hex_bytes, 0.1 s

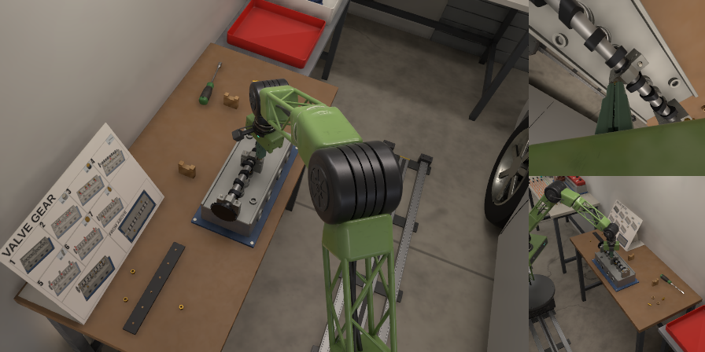R 101 1056 828, 0 100 0, -62 0 78, 0. Base. Camera 1205, 9 81 58, 99 -11 0

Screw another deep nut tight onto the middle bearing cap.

7FF8008007FC80B605FF8800800800
